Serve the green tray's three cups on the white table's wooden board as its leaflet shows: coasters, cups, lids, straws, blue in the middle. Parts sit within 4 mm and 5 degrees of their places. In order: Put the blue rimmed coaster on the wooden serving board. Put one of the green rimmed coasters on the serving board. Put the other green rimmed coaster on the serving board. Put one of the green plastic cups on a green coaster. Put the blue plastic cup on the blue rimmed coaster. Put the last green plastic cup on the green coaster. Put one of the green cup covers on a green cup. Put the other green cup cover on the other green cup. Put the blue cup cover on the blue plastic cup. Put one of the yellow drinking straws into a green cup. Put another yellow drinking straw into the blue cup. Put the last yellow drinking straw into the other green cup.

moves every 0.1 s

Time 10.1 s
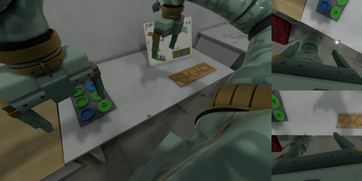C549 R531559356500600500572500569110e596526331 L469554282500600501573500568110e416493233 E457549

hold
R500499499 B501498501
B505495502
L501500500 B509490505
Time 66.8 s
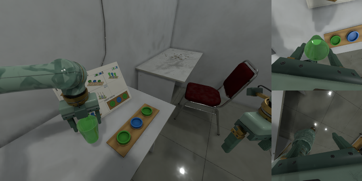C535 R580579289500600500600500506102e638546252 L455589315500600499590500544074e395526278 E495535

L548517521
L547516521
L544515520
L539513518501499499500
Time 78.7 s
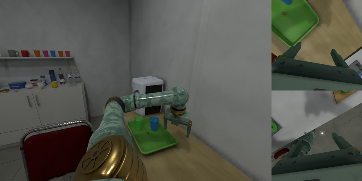C517 R567586150500600500509500400102e531553091 L554596373511598516584499445102e478554362 E583517

L488507550505496497500e488511497
L488507551505497497500e490508497
L488507551505497497500e494507498
L488506551505496497500e497504499
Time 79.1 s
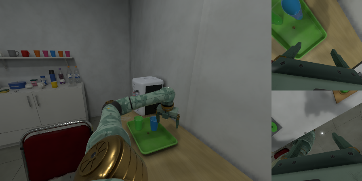C517 R567586150500600500509500400102e531553091 L549600395514596523586499450102e474558361 E583517

L488506551505496497500e499504499
L488507551506497497500e501502500
L488506551506497497500e504499501
L488506551506496497500e507497502
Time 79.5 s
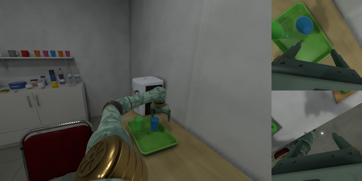C517 R567586150500600500509500400102e532554091 L544603415516595529588500453102e475559361 E583517

L489506551506496497500e512495503
L489506550505497498500e516491503
L490505546504498498500
L491504540503498498500
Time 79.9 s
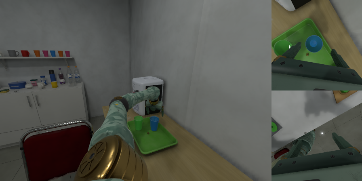C517 R567586150500600500509500400102e531553091 L538607438517592535590499457102e482554363 E583517

L494502529503499499500
L497500518
L499502509
L500505503
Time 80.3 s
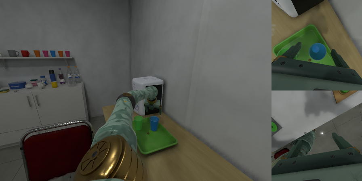C517 R567586150500600500509500400102e531553091 L536609445517592536591500458102e490550364 E583517

L500504501
L501501500
hold
hold
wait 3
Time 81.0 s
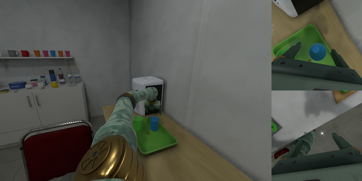C517 R567586150500600500509500400102e532553091 L537609445517591537591500458102e491550363 E583517

L499499501
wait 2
L499500500
hold
L499500499
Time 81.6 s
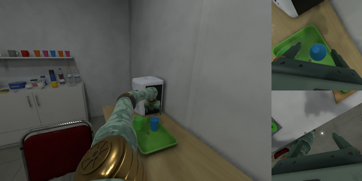C517 R567586150500600500509500400102e532554091 L536610446517591537591500458102e491550363 E583517

L500504496
L502509492
L502515488
L502519487
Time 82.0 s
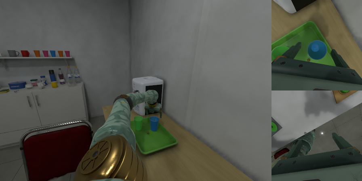C517 R567586150500600500509500400102e531553091 L537614442517591537591500458102e487552363 E583517

L501520491
L500518496
L500514499
L500510500500500500469
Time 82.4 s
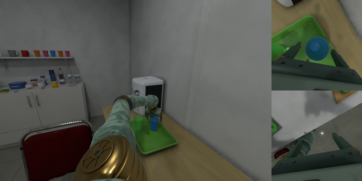C517 R567586150500600500509500400102e531553091 L537622440517591537591500458102e487553363 E583517

L500505500
L500502500
hold
hold
hold
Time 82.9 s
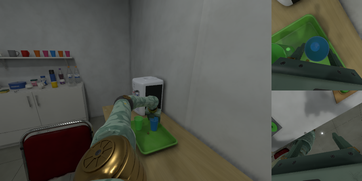C517 R567586150500600500509500400102e532554091 L537623440517591537591500458073e488553363 E583517

hold
L499492500
L499483499
L499476499
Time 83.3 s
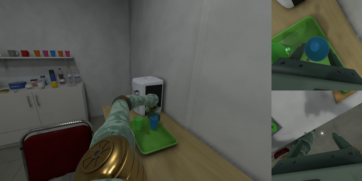C517 R567586150500600500509500400102e531553091 L537620440517591537591500458073e486553363 E583517

L501472496
L506475483499502500500e484501499
L512480468499503500500
L515485457500505500500
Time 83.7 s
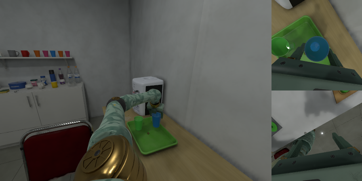C517 R567586150500600500509500400102e532554091 L541608430519591536589500455073e479555362 E583517

L518490451500507500500
L519493449499508500500
L519494448499508500500
L518494448499508500500
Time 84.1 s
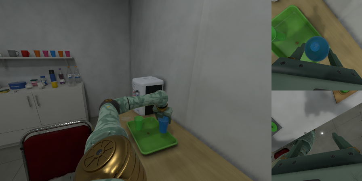C517 R567586150500600500509500400102e532554091 L550604408523591535583500445073e472556361 E583517

L518493448499508500500e497502499
L518493447499509501500e501502500
L518492447499509501500e506498502
L518491447499508500500e508494503
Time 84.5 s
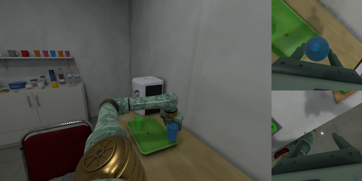C517 R567586150500600500509500400102e532553091 L558600385527591532576500435073e471556361 E583517

L518491447499508500500e512495503
L518491447499508501500
L518490448499508501500
L518490448499509500500
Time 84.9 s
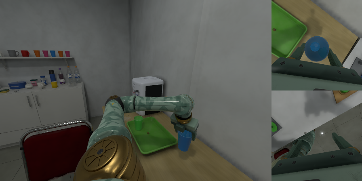C517 R567586150500600500509500400102e532553091 L566595363530591528568500427073e478553362 E583517

L518489448499509500500
L518490448499508501500
L518490448499508501500
L518491448499508500500
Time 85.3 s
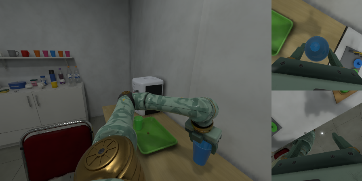C517 R567586150500600500509500400102e531553091 L573591343533591524560500420073e492548363 E583517

L517491448499508500500e541483496
L516491448500508500500e542481494
L515491448500508500500e543480490
L513492452499506500500e540482487
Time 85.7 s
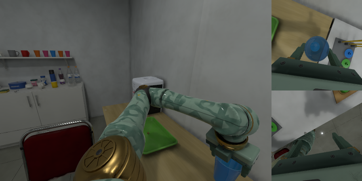C517 R567586150500600500509500400102e532554091 L581588320536591520549500413073e511540360 E583517

L509493457499504500500e536483485
L505495469
L502497481
L501498492
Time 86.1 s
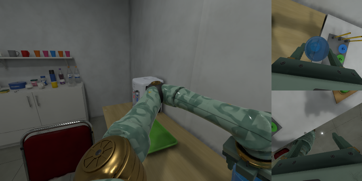C517 R567586150500600500509500400102e532554091 L584586306536591518546500411073e524534355 E583517

L500499498
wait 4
L500500500
hold
L500500500
hold
hold
E498500
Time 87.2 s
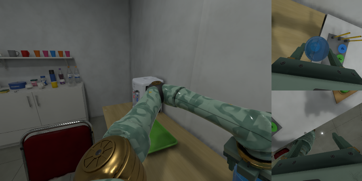C517 R567586150500600500509500400102e532554091 L584586305536591518546499411073e524534355 E583517

E486503
E463508
E433516
E403523
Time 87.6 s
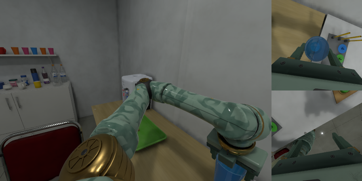C519 R577585160500600500523500403102e549553096 L573585315533591523558499418073e506533357 E575519

E377529
E358533
E347536
E343536
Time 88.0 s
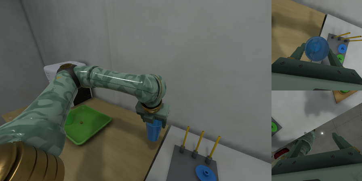C525 R599583204500600500567500425102e606550135 L521582339518591536590499456073e443531343 E546526

E349535
E363532
E385527
E413520
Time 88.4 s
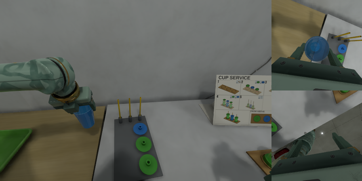C535 R590579274500600500599500487102e640546226 L443578325490591539597499526073e381527277 E506535

E445513
hold
hold
hold
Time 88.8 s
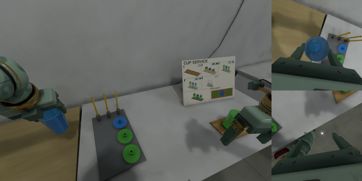C537 R580578290500600500600500506102e638545252 L426577312483591537590499543073e374526254 E495538

hold
hold
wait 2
B501498498
B504492492
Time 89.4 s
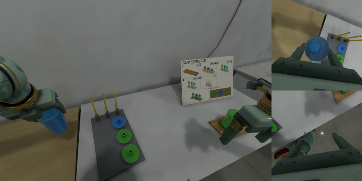C537 R580578290500600500600500506102e638545253 L426577312483591537590499544073e374526253 E495538

B508484484
B512476477
B515469470
B518463465
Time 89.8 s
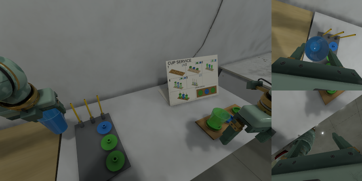C538 R580578290500600500600500506102e635545254 L425577312483591537590499544073e372526250 E495538

B520458460
B522454455
B523450451
B524447449
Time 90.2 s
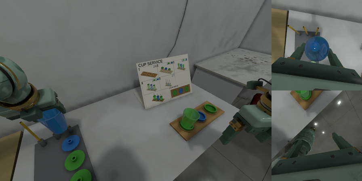C538 R580578290500600500600500506102e638545253 L425577312483591537590499544073e374526253 E495538

L501499499 B525447449
B525447450
B524448451
B522451453
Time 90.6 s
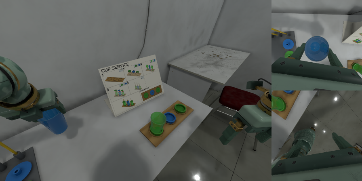C538 R579578290500600500600500506102e634545253 L425577312483592537590499544073e370526249 E495538

B521455456
B519460461
B517465467
B514472473
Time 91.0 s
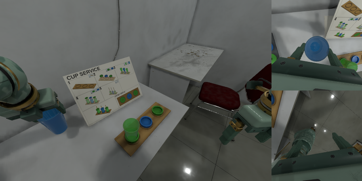C538 R579578290500600500600500506102e635545253 L425577312483591537590499544073e372526251 E495538

B510479479
B506487487
B503494495
hold
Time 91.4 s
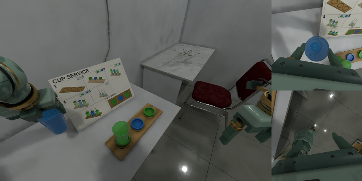C538 R579578290500600500600500506102e637545253 L425577312483591537590499544073e374526253 E495538

hold
hold
hold
L508500503
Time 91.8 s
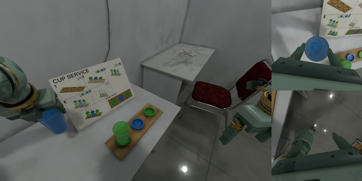C538 R579578290500600500600500506102e638545253 L426577312483591537590499544073e374526253 E495538

L518500508500500501500
L532500514
L543500518500501500500
L548501520500502500500
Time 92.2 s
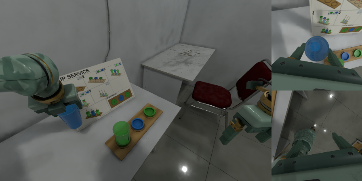C538 R579578290500600500600500506102e638545253 L441578319482591536590500543073e384521266 E495538

L549501520
L549501520
L549500520501501500500
L548499521501502499500
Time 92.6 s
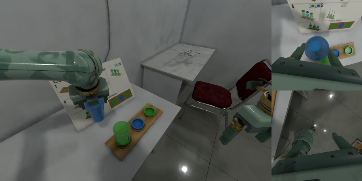C538 R579578290500600500600500506102e638545253 L460578327482591536591501542073e403518282 E495538

L547499522
L547499522500502499500
L548500522
L549504519501502500500e547511515
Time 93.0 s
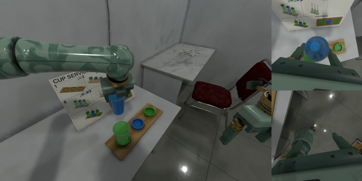C538 R579578290500600500600500506102e638545253 L483579339483592536592501540073e424518291 E495538

L548510514
L544520506
L539527496501502499500
L529531487
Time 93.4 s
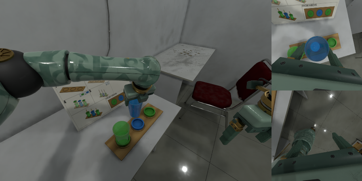C538 R579578290500600500600500506102e638545253 L500587340484592537592501539073e443525295 E495538

L519531483
L511524485
L506515490501500500500
L502510495
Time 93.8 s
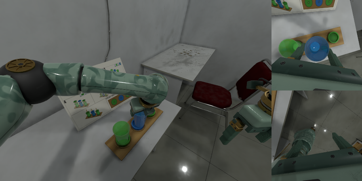C538 R579578290500600500600500506102e638545253 L507598334484591538592500538073e448530296 E495538

L500507498
L499504500
hold
hold
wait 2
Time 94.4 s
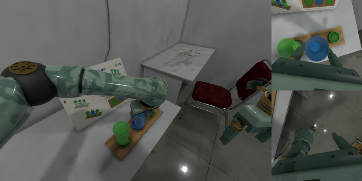C538 R579578290500600500600500506102e638545253 L507600334484591538593500538073e448531296 E495538

hold
L501499500
hold
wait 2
L498501506
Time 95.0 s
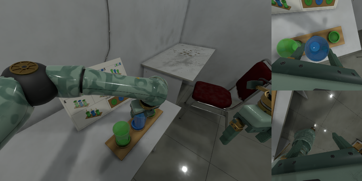C538 R579578290500600500600500506102e638545253 L507600334484591538592500538073e448531296 E495538

L496503512
L495506514
L496507512
L497507507
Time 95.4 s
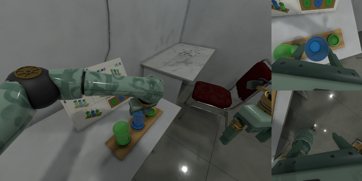C538 R579578290500600500600500506102e638545253 L505603340484591538593500538073e448535296 E495538

L499509502
L500510500
L500510500
L500509499
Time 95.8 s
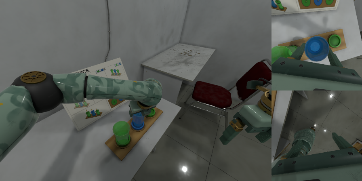C538 R579578290500600500600500506102e638545253 L505607341484591538593500538073e448538297 E495538

L500509499
L500509500
L500507500
L500504499
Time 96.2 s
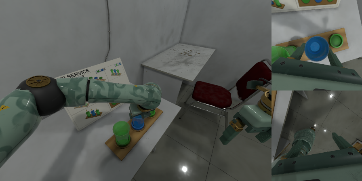C538 R579578290500600500600500506102e638545253 L505611341484591538593500538073e448540297 E495538

hold
hold
L500502500499500500517
hold
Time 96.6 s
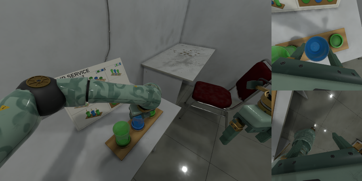C538 R579578290500600500600500506102e638545253 L505611341484591538593500538085e448540297 E495538

hold
hold
L500497499
L500491499
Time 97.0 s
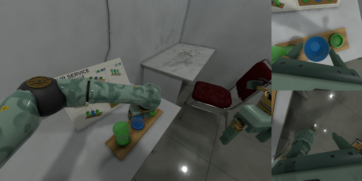C538 R579578290500600500600500506102e638545253 L505611341484591537593500538090e448540297 E495538

L500484499
L499478499
L497473499
L485474492499498499500
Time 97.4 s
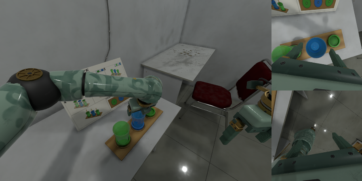C538 R579578290500600500600500506102e638545253 L505604340484591538593500538090e447534296 E495538

L471479485497496498512
L459485480494494498500
L453489477493493498500
L451491475493492497500
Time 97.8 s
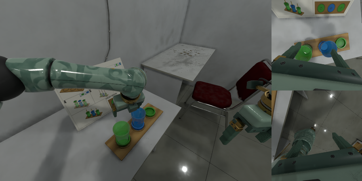C538 R579578290500600500600500506102e638545253 L491595334485594532590500544102e430526294 E495538

L451491475492492496500
L451490475492492496500
L452489475492491497500e452495478
L453488475493491497500
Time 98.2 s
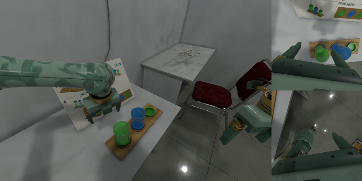C538 R579578290500600500600500506102e638545253 L467590321488598519583499556102e407523286 E495538

L453487475493492496500
L452487475493492496500
L453487476493492496500
L453488476493492495500
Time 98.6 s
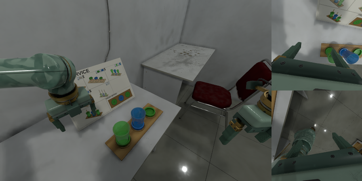C538 R579578290500600500600500506102e638545253 L446584311494599509576499565102e387521271 E495538

L453489476493492495500
L455490477494493496500
L461491480496494497500
L472493486
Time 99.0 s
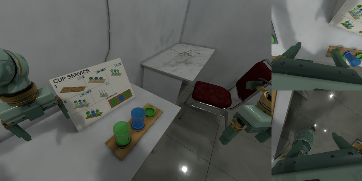C538 R579578290500600500600500506102e638545253 L429580302500600502569499572102e374524252 E495538

L482495491498499500500
L492498496
L497499499
hold
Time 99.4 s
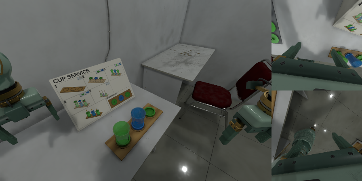C538 R579578290500600500600500506102e638545253 L423579299501600499568500574102e372525248 E495538

hold
E502499
E514497
E537492
E566485
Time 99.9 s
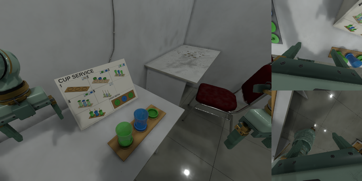C537 R581578288500600500600500503102e638545248 L425579301500600499570500571102e372525252 E496537

E596478
E622472
E642467
E654465
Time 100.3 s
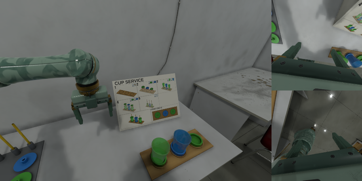C530 R601581240500600500589500454102e631548178 L471581329500600499596500528102e401528312 E526531

E658464
E654465
E640468
E620472
